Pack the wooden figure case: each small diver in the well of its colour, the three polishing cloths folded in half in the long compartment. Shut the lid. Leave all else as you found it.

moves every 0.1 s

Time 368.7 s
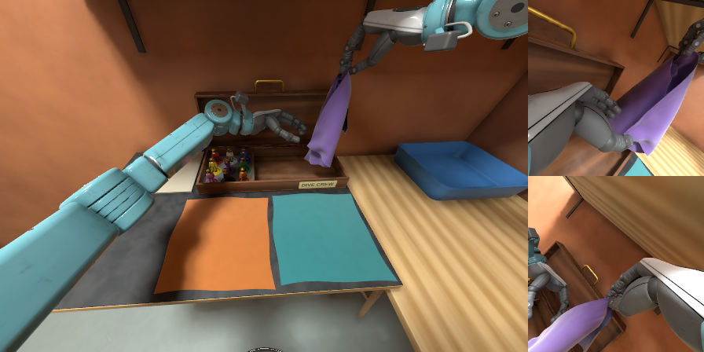C543 R546524360472585545456447572000t514544622i522553624m504554624e619513269 L525564362586534461458500409044t515483624i521424625m504423625e437560297 E497543

hold
L502501499t500498500i500502500m500502500
L506502498t500497500m500501500
L511504496t501492499i500505500m500502500
L514505494t500496500m500504500
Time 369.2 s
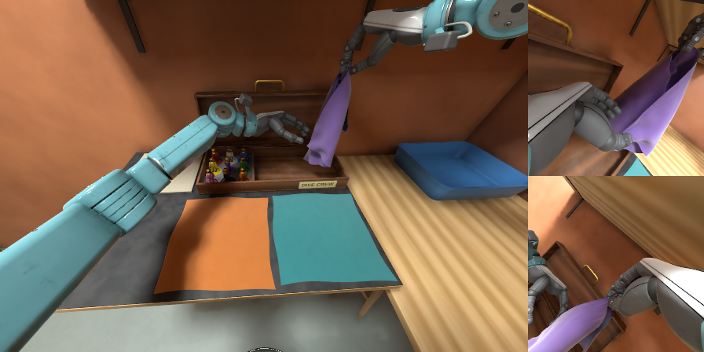C543 R546524360472585545456447572000t514544622i522553624m504554624e619513269 L528565361585534461458500409037t516478624i521427625m504425625e438561297 E497543

L516506493t500497500i500504500m500505500
L516506493i500501500m500501500
L516507493t500494499i500504499m500501499
L515506494t500497500i500504500m500504500
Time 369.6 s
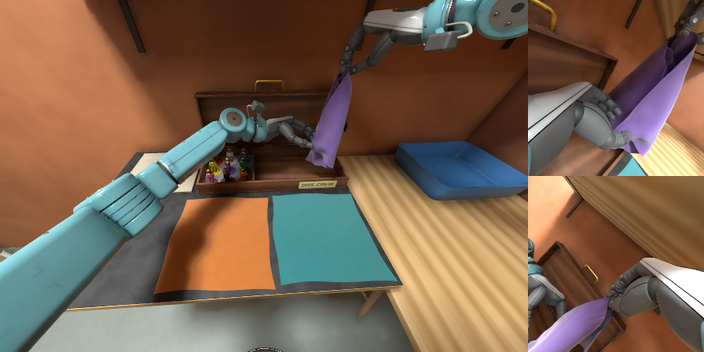C543 R546524360472585545456447572000t514544622i522553624m504554624e619513269 L534567358586534461458500409030t515475624i521431625m504428625e440562297 E497543

L512505495t500497500
L508503496
Lt500499500m500499500
Lt500493498i500504499m500501499
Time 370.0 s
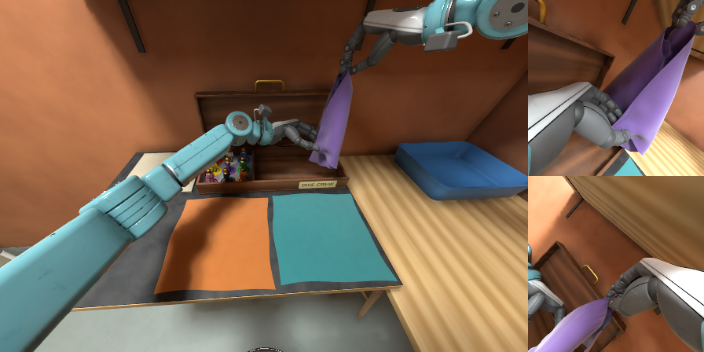C543 R546524360472585545456447572000t514544622i522553624m504554624e619513269 L537568356585534461458500409026t516473624i521433625m504431625e442563297 E497543

Lt501487497i500508498m500503499
Lt501486497i500509498m500505499
L500500500t501490497
Lt500494498i500504499m500504499
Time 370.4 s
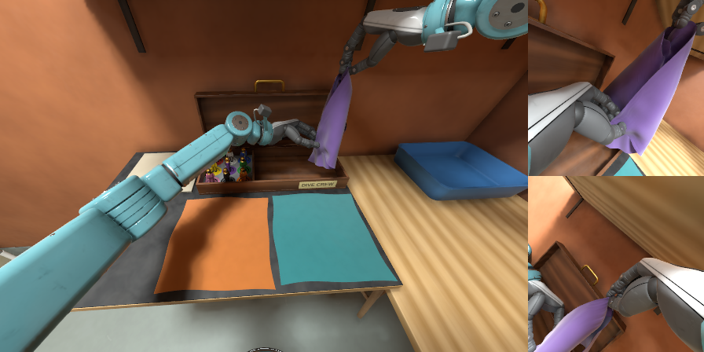C543 R546524360472585545456447572000t514544622i522553624m504554624e619513269 L537568356586534461458500409005t517459621i521442623m504436624e442563297 E497543

Lt500496499i500503499m500503499
Lm500503500
Lt500497500i500503500
Lm500502500
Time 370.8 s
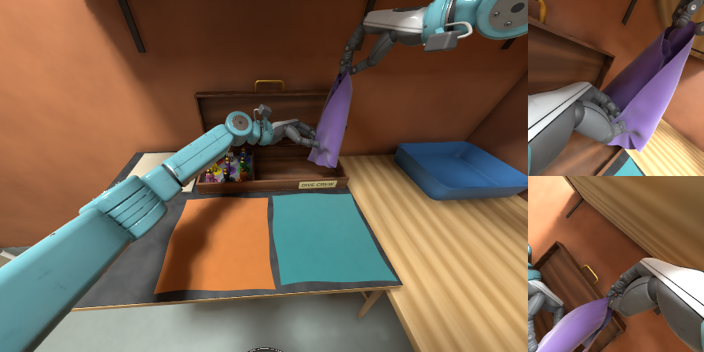C543 R546524360472585545456447572000t514544622i522553624m504554624e619513269 L537568356586534461458500409001t516457621i521443623m504439624e442563297 E497543

Lt500497499i500504499
Lt500495499i500505499m500503500
hold
hold
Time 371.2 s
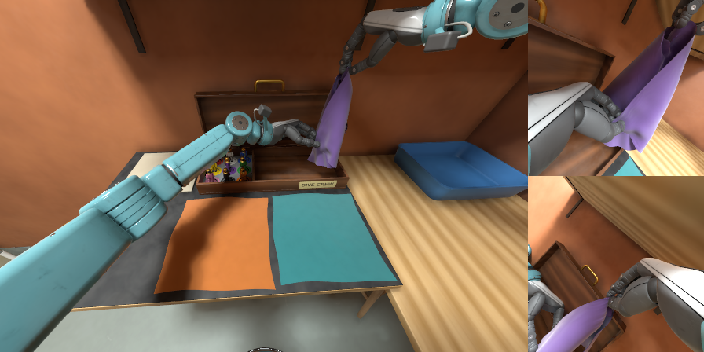C543 R546524360472585545456447572000t514544622i522553624m504554624e619513269 L537568356586534461458500409000t516456621i521444624m504442624e442563297 E497543

Lt500494498i499506498m500502500
Li499507498m500502500
hold
Lt501494498m500502500
Lt501493498
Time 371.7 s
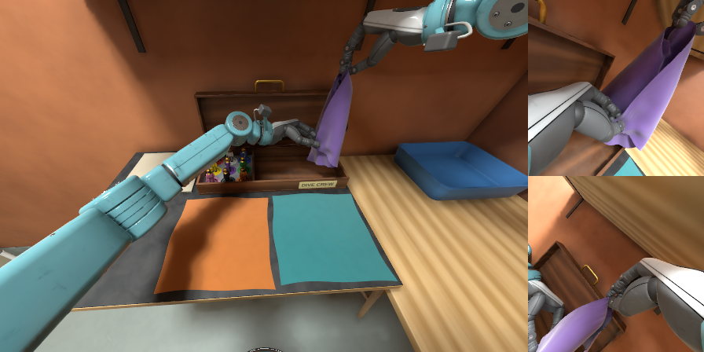C543 R546524360472585545456447572000t514544622i522553624m504554624e619513269 L537568356586534461458500409000t516456621i520445624m504444624e442563297 E497543

Li500507497
Li500508497m500502499
Lt501492497
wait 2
R501501500499501501500 L497499500502499502500
R503503501 L493497500503498503500e487493502
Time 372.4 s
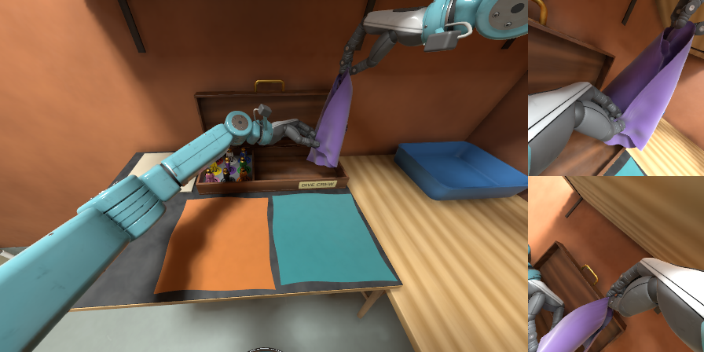C543 R547524360472585545457447573000t514544622i522553624m504554624e619513269 L537568356585536462459501409000t516456622i521445624m504445624e441563297 E497543

R505504501498502501500 L487493500505497505500
R506506501497502502500 L483490500507496506500
R507507502496503503500 L480488500509496508500
R508508502495503503500 L479487500510495509500
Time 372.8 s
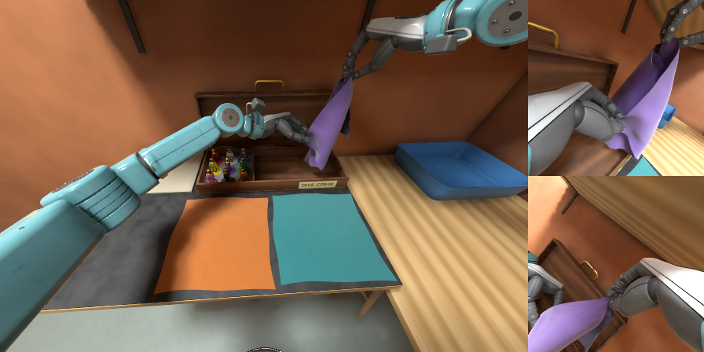C543 R549527360471586542461449577000t514544622i522553624m504554624e620514269 L529565357583548471464507407000t516456622i521445624m504445624e432558297 E497543

R508507502495503503500 L479486500510495509500
R508507502496503503500 L479487499509495509500
R507508502496503504500 L481487500509494510500
R505509502496503504500 L483486500509494510500
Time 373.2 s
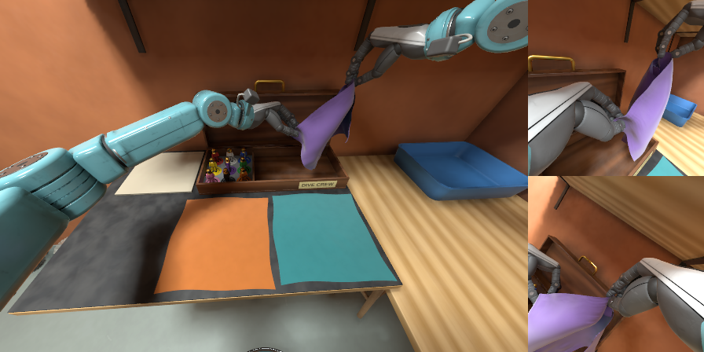C543 R552530361468587538467453582000t515544622i522553624m504554624e621515269 L521560357577562486471516406000t516456622i521445624m504445624e421549297 E497543

R504509502495503504500 L485485500509494510500
R504509502495502504500 L486486500509494510500
R503509501496501504500 L489486500508494511500e492476497
R502509501496501505500 L493486500508494511500e496476498
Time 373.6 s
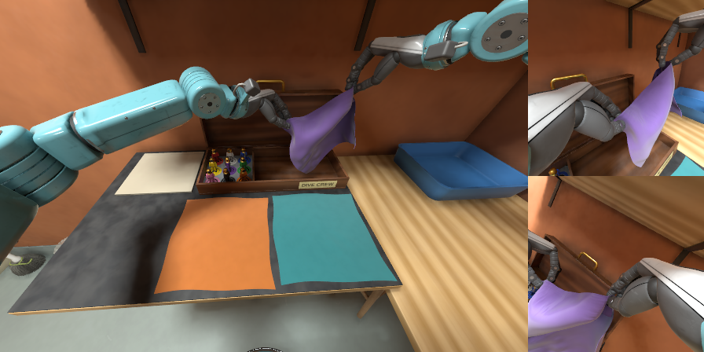C543 R553534362464587533472456585000t515544622i522553624m504554624e621517269 L515554358568573501476523406000t516456622i521445624m504445624e416540296 E497543

R501509501496500505500 L496486499508494511500
R501510502496500505500 L498486500507494510500
R500509502496500505500 L500485500507493510500
R500510501496500505500 L501485500507493511500
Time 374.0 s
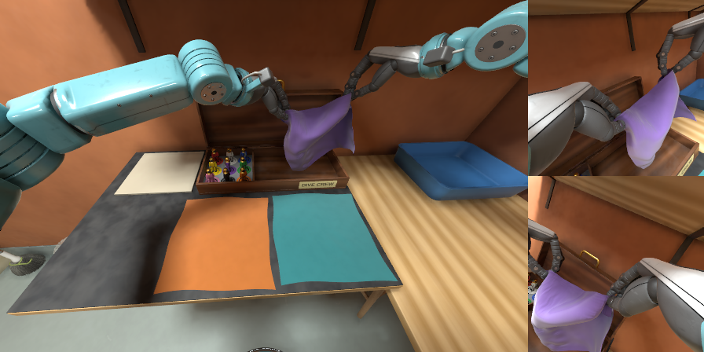C543 R553538362457586528475460588000t515544622i522553624m504554624e622519269 L514548358556582515481530407000t516456622i521445624m504445624e417531296 E497543

R499510501497500505500e501501499 L502485500507493511500
R499510501497501505500e501502500 L502485500507493511500
R498509501497500505500e501503500 L502485500507493511500
R498510501496500506500e501505501 L502485500507493511500
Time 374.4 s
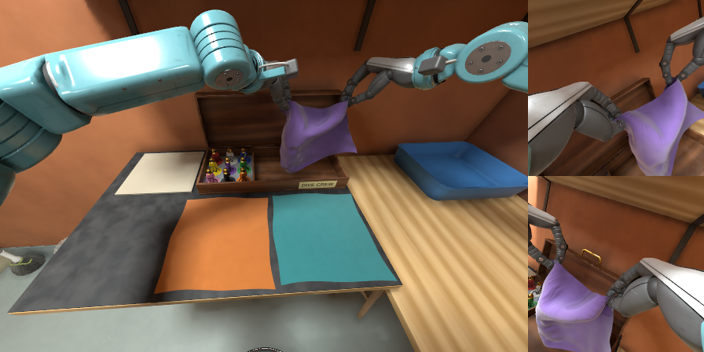C543 R553542362452584524478461590000t515544622i522553624m504554624e622521270 L514543359542587527485536408000t516456622i521445624m504445624e423523296 E497543

R498510501496500506500e501507502 L502486501506493511500
R498509501497501506500e501507502 L502485501506492511500
R497510500497501505500e501506501 L502485501506492511500
R496510500497500505500e500504502 L502485501506493511500
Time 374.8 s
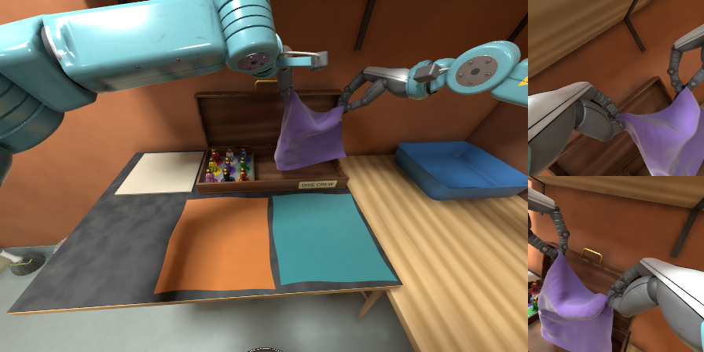C543 R551546362445581520482465592000t515544622i522553624m504554624e622523270 L514536360522589540489543410000t516456622i521445624m504445624e430515295 E497543

R496509501497500506500 L502485501506493511500
R496508501497501506500 L502485501506492511500
R495510500497501506500 L502486501506492511500
R494510501497500505500 L502485502505492511500
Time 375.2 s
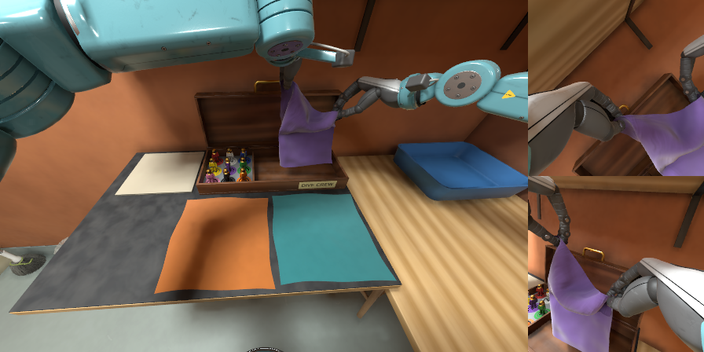C543 R549551363438577517485467593000t515544622i522553624m504554624e622525271 L514530361503587549491549413000t516456622i521445624m504445624e439509293 E497543

R494509501498500505500 L502486502505492510500
R494508500498501505500 L502487501505493509500
R495507500499501504500 L502491501503495507500
R496504500499500502500 L501493501502496504500
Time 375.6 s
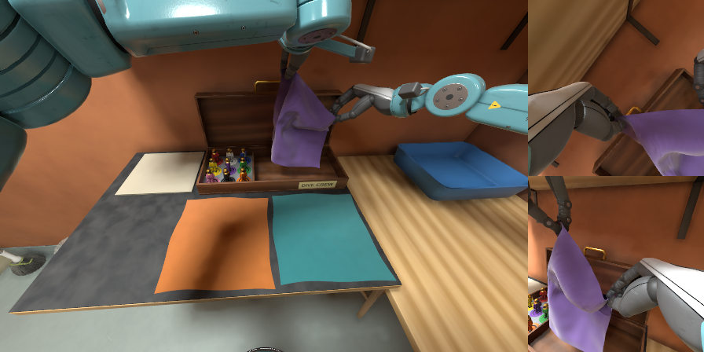C543 R546553363434573516488469594000t515544622i522553624m504554624e622527273 L514526362488584553493552415000t516456622i521445624m504445624e448505290 E497543

L500497500501498502500
hold
hold
hold
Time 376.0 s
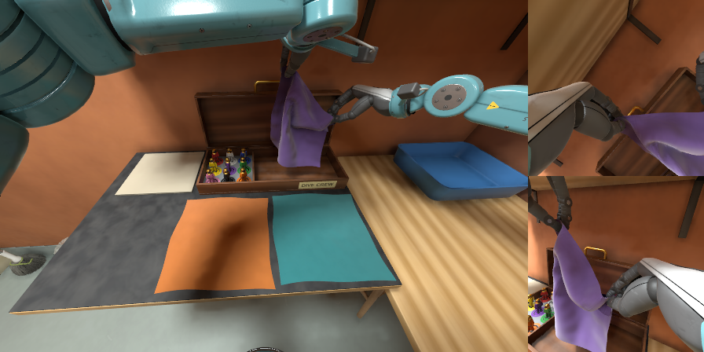C543 R546554363433573515488469594000t515544622i522553624m504554624e622527273 L514525362487584553493553415000t516456622i521445624m504445624e450505290 E497543

hold
hold
hold
hold
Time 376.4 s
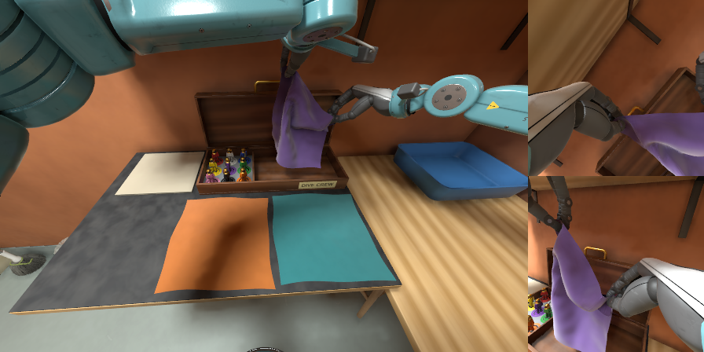C543 R546554363434573515488469594000t515544622i522553624m504554624e622527273 L514525362487584553493553415000t516456622i521445624m504445624e450505290 E497543

hold
Ri499492497
Rt501501499i499499499m500504500
Rt501486501i500512501m500514501
